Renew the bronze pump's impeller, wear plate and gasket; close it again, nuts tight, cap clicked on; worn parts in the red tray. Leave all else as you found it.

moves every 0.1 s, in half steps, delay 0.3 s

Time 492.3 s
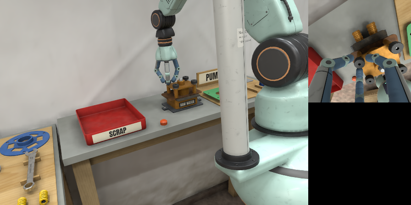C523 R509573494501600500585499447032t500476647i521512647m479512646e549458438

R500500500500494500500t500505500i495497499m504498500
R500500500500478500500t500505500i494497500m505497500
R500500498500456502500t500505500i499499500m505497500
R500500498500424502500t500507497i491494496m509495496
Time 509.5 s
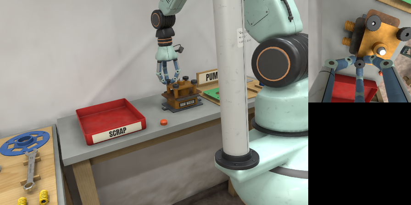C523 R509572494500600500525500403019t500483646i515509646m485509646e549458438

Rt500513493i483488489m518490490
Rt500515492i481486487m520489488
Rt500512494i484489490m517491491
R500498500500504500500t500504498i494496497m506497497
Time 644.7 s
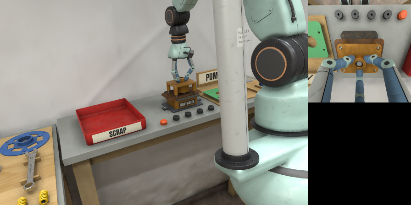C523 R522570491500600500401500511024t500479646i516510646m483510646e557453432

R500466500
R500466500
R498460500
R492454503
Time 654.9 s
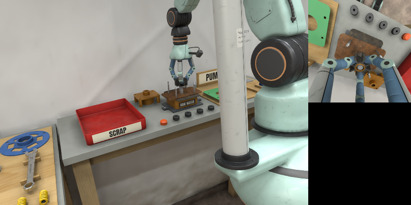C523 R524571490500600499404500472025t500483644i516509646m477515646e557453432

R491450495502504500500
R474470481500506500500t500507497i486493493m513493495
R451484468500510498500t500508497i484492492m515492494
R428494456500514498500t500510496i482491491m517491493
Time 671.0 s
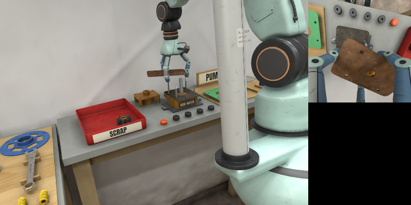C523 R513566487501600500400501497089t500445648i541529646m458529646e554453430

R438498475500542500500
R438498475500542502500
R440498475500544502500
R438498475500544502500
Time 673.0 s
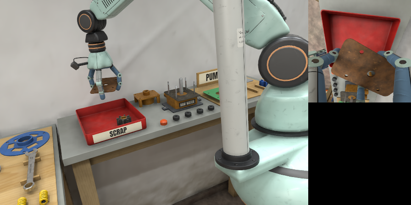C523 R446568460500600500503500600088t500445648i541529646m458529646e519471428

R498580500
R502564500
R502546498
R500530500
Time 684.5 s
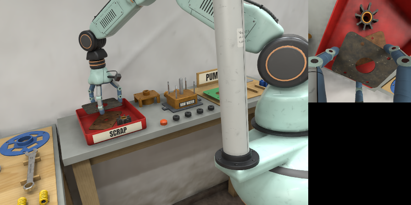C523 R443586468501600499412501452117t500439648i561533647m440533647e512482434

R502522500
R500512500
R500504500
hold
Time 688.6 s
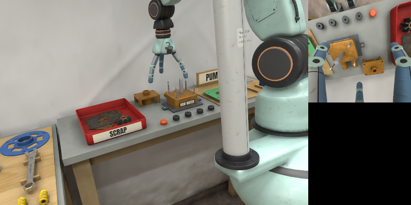C523 R509563484499600500406499535142t500418647i571541647m429541647e553452428

R600500523500538498500
R598500525500538498500
R598500525500536498500
R600500525500536498500
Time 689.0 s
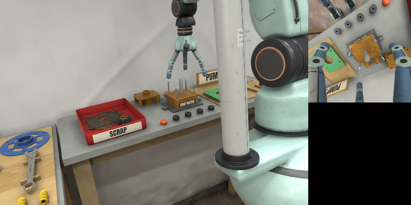C523 R531563489499600500420499560142t500418647i571541647m429541647e561449427

R598502523500536498500
R596516523500536498500
R586534522500534498500
R562558517500524498500
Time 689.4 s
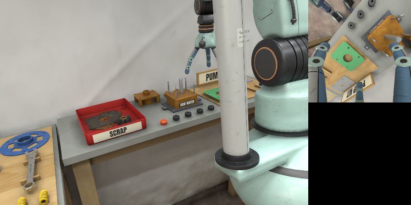C523 R553563494499600500440500580142t500418647i571541647m429541647e567448427

R539574510500514498500
R518564504500506498500
R506544501
R500522498
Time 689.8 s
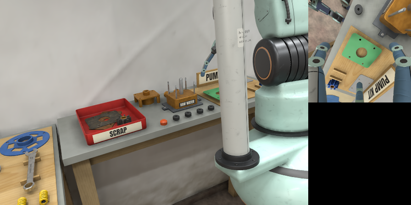C523 R569573498499600500458500591142t500418647i571541647m429541647e571451433

hold
R500500500
hold
hold
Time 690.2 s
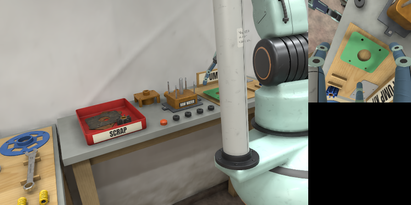C523 R571581499500600500459500591142t500418647i571541647m429541647e571454440

hold
R502508502500502500500
R502520504
R502536504
R500548502
R500548500
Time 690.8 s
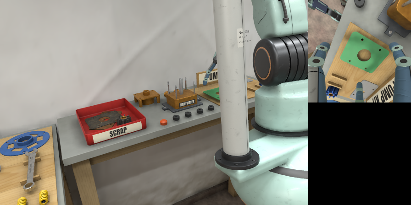C523 R571582499500600500460500592142t500418647i571541647m429541647e571455441

R500542500
R500532500
R500522498
R500510498
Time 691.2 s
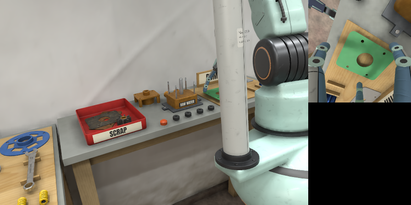C523 R571591499500600500460500592142t500418647i571541647m429541647e571459447

R500502500
hold
R500500500
Rt500505500i496498500m504498500
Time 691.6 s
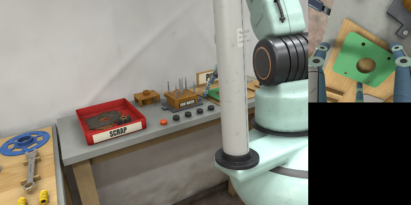C523 R571596499500600500460500592142t500418647i571541647m429541647e571461451

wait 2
Rt500503499i497498499m503498499
Rt500503500i497498500m503498500
Rt500503500i496498500m504498500
Rt500503500i496498500m504498500
Rt500503500i496498500m504498500
Rt500503500i501500500m500501500
Rt500503500i501501500m499501500
Rt500503500
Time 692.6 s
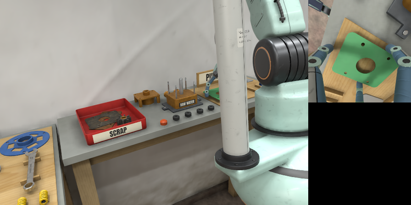C523 R571596499500600500460500592130t500426647i563536647m437536647e571461451

Rt500503500
Rt500503500
hold
hold
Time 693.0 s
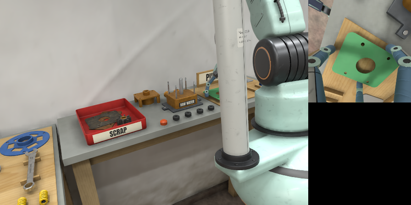C523 R571596499500600500460500592128t500431647i564537647m436537647e571461451

Rt500499500i496498501m504498501
Rt500503501i490494502m510495502
Rt500501500i496498500m504498500
Ri501501500m499501500
hold
Rt500501500
hold
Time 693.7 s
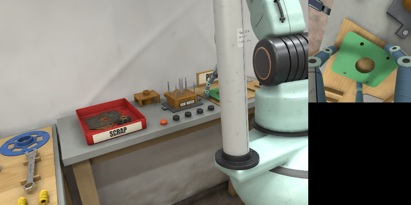C523 R571596499500600500460500592122t500435647i562534647m438534647e571461451

Rt500499500
Rt500502500i493497501m507497501
Rt500501500i496498500m504498500
Ri500501500m499501500
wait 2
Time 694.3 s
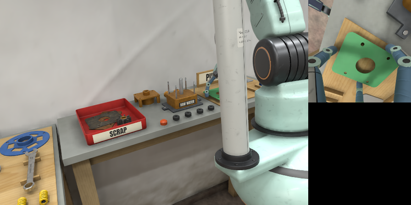C523 R571596499500600500460500592124t500435647i563536647m437536647e571461451

hold
Rt500501500
Rt500499500i497498501m503498501
Rt500503500i490494502m510495502
Rt500508501i484491503m516491503
Rt500509501i484491503m516491503
Ri485493502m515493502
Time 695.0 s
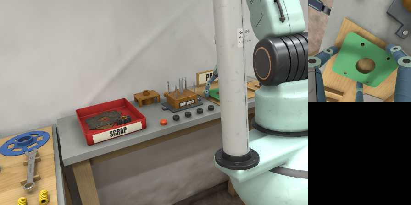C523 R571596499500600500460500592124t500436647i563537647m436537647e571461451

Ri485494502m515494502
R500498500m515495502
R500490500i485495502
R500478500
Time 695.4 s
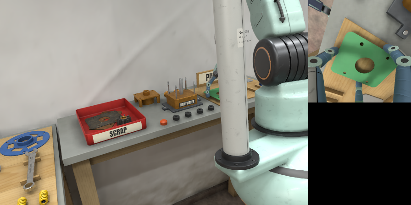C523 R571596499500600500460500592117t500439648i561532648m438533648e571461451

R500460500
R500442500
R500424500
R498412500i484495502m516496502
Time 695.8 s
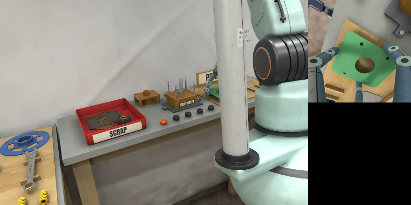C523 R571592499500600500460500592117t500439648i561532648m439533648e571460449

R486408496
R471414493
R447434488i484496502
R426458482
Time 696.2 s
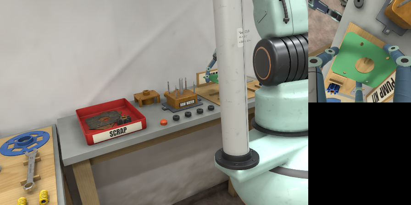C523 R570575499500600500460500592117t500439648i561532648m439533648e571453438

R414480476
R410494476
R408500476
R408500476
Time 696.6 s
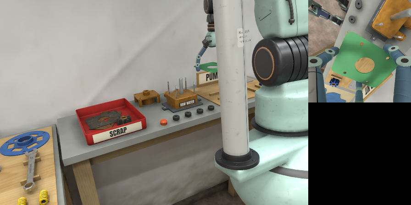C523 R557563496500600500460500592117t500439648i561533648m439533648e569448428

R412500476
R416504477
R432522482
R453538489
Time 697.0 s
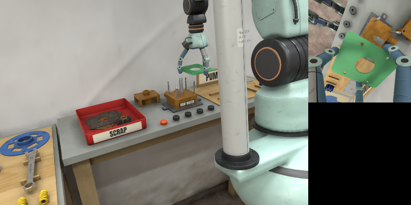C523 R538562490500600500460500592117t500439648i561533648m439533648e565448426

R477542493
R492534497
R500520500i483496502
hold
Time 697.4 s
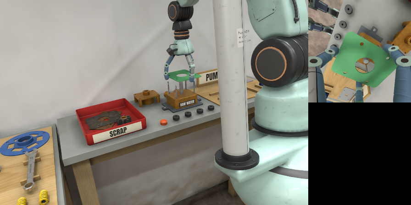C523 R524568487500600500460500592117t500439648i561533648m439533648e559450428

hold
Rm517496502
hold
R500502502498502498500
R498504502496502498500
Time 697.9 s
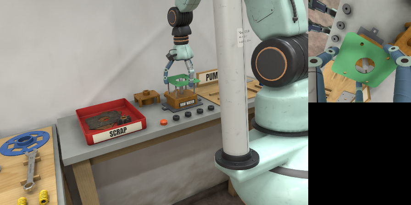C523 R524571487500600500460500592117t500439648i561533648m439534648e557452431

R498506502i483496502
R500508502
R500508500
R500508500
R500508500
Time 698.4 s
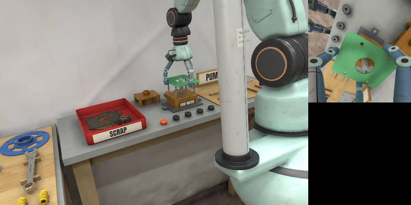C523 R524572487501600498461502592117t500439648i561533648m439534648e557453432

R500508500
R500506500
hold
hold
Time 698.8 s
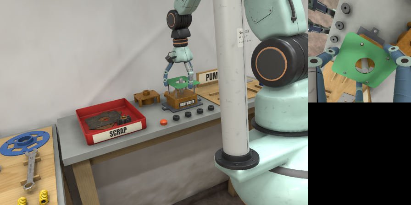C523 R524574487501600498461502592117t500440648i561533648m439534648e556453433

Rt500505500m518496502
R500502500
R500512500
R500524500i483496502m517496502
R500532500
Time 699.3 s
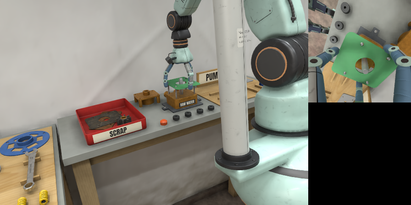C523 R524575487501600498461502592117t500440648i561533648m439534648e556453433

R500534500
R500534500m518495502
R500532500
R500526500
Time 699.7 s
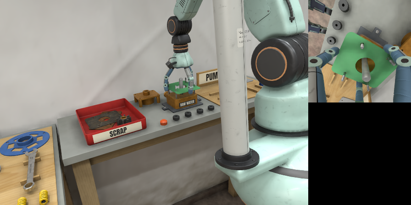C523 R524580487501600498461502592117t500440648i561533648m439534648e554455436

R500518500
Ri483497502
Rt500504500m517496502
Ri482497502m518495502
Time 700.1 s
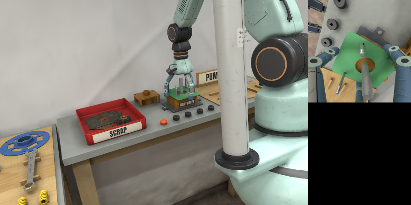C523 R524586487500600498461502592117t500440648i561533648m439534648e552458440

hold
Ri483494502m517494502
Rt500500501i487496503m513496503
Rt500494501i495501502m505501502
Rt500483500i503505501m495505501
Rt500481499i506505500m491506499
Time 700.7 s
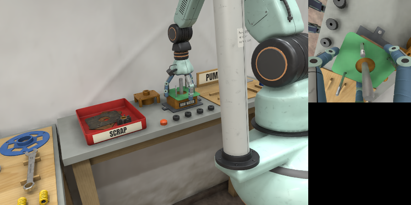C523 R524586487500600499461501592117t500440648i561533648m439534647e552458440

R500502500i507505499
Ri506504498
Rt500497499
Rt500499499
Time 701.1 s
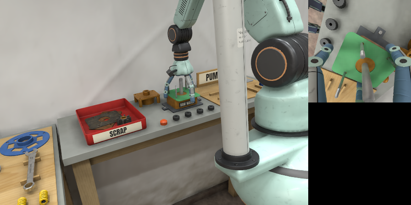C523 R524587487500600498461502592139t500422648i566538648m433539648e552458440

R500496500t500505500i495497500m504498500
R500476500t500513500i490494500m510495500
R500452500i490494500m510495500
R500426500t500510499i491494499m509495499
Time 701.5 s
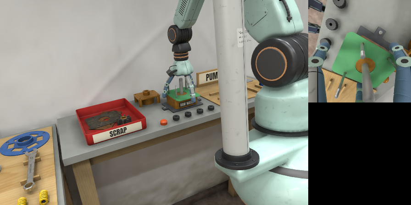C523 R524587487501600498461502592142t500418647i570541647m430540647e552458440

R502410502t500506500i491494500m508495500
R513416511500504500500t500505500i490494500m509494500
R528436523498506498500t500505500i489494500m510494500
R546464541500510498500t500506500i490494500m509495500
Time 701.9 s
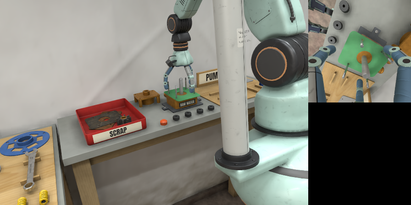C523 R524575487500600498461502592119t500432647i558533647m442534647e555454435

R564488557500516498500t500507500i490494500m509495500
R575500567500518496500t500508500i489494498m510494500
R579500571502518496500t500509500i489494495m510494498
R579502569502518496500t500509500i490494491m510494494
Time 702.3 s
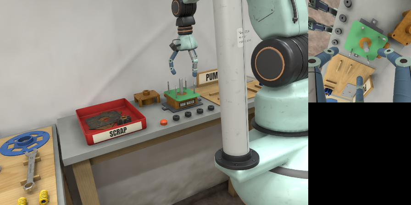C523 R531563494501600499467502594097t500439647i546526647m452527647e560451430

R581502569502520496500t500509500i490494488m510494489
R583502572502520496500t500510496i496498494m509495487
R581500571504518498500t500512492i497498494m503498494
R581500571504518498500t500512489m503499495
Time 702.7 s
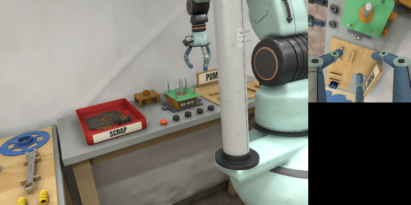C523 R549563509503600499480502598070t500450647i533519640m465520643e564454437

R583500572502520496500t500510491i499500499m501499499
R583502572502520496500t500506499i496498498m505497497
R581502571504518496500t500497504i499500500m500500499
R579500569504518496500t500499500
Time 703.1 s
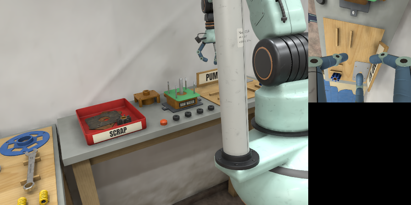C523 R567563524504600500495500600051t500464638i528516633m472517634e569459447

R581502569504518496500t500501496i500500499m500501500
R579512571504518496500t500501496i501501500m499500500
R575524569502518498500t500502496
R568546560502516498500
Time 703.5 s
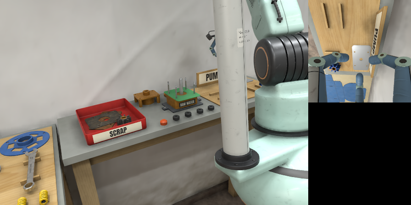C523 R585563540506600501509499600049t500466638i527515632m473516632e575467458

R555568548504514498500t500501499
R537584532t500500499
R520586516502504498500
R507570507
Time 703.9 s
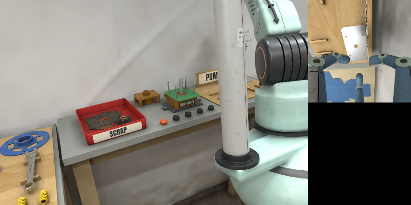C523 R601571554507600501522497598048t500468633i527516632m472516632e583481470

R502556498
R505552494i501503507
Ri503504511
Ri503505514
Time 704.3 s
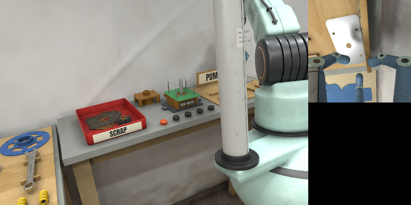C523 R604582558507600504525494597045t500468632i525513623m472516632e586491476

Ri504506516
R507538491i504506517
R507520491i504507518
R507502491492506495500i505507519
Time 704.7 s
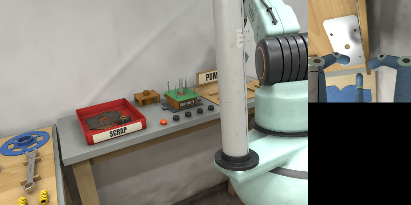C523 R603583558506600506525493597045t500468632i524512620m472516632e586491476

R507490489494526495500i504507515
R508484485496548498500i504508513
R510490481498570500500i503509508
R509496477500586500500
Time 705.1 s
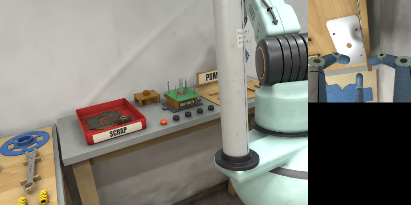C523 R604581557506600505529494596047t500468632i527513631m472516632e586490475

R509502473500596502500i503506503
R509502473502600502500i503504501
R507500473504600502500i500497496
R507498473504600502500i499495494
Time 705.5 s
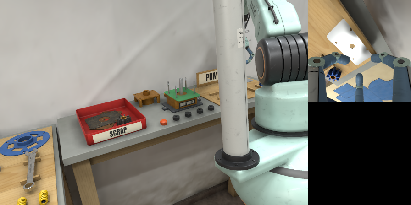C523 R606578553506600502575495566051t500468632i530521640m472516632e587486472

R507500473504598502500i497494493
R509502475506594501500i497496495
R506512479504582500500i498498497
R506522483502566502500
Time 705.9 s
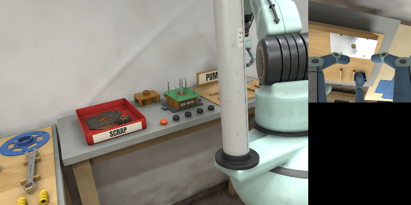C523 R608579547504600501600496498050t500468632i530519637m472516632e588482470

R503548490502538502500
R500568496502516500500t500500501
R500568498
R500558500
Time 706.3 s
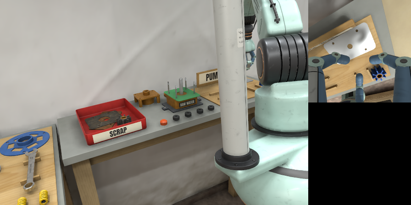C523 R609582543503600502583499445048t500468632i528516633m472516632e588479467

R500540500
R500526500
R500512498
hold
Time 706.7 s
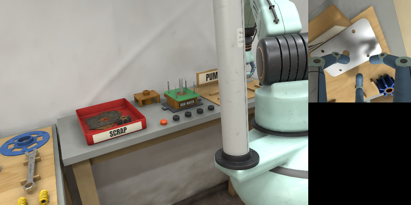C523 R609596543503600502581499442048t500468633i528516633m472516632e589484471

R500500500
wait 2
R498500502500500498500
R496502504500500496500
R493502505501500494500
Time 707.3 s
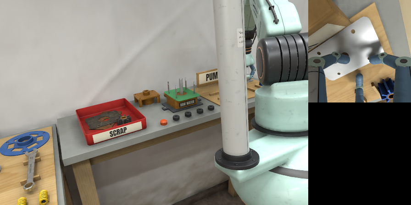C523 R609598543503600503582499442048t500468633i528516633m472516632e589486472

R493502505
R496504504500500498500
R500508500
R500508500
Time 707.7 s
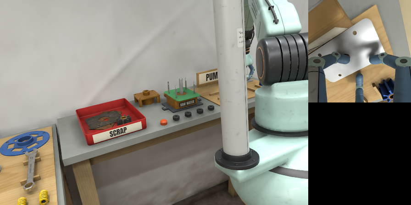C523 R608598544506600503581497442048t500468633i528516633m472516632e588486472

R500508500
R500500500
hold
hold
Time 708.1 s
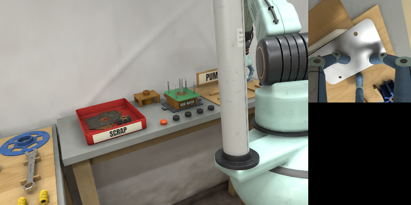C523 R608600544507600503581497442048t500468633i527516632m472516632e588487473

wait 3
Rt500504499i496498500m504498500
hold
Rt500504500i496498500
Ri496497500m504498500
Ri496497500m500500501
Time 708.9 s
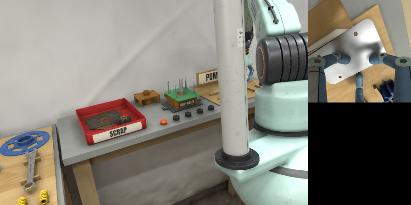C523 R608599544507600503581497442045t500470633i526515633m474515632e588487473

R500502500i496498500
Ri496498500
Ri496498500m500500499
R502504500i496498500
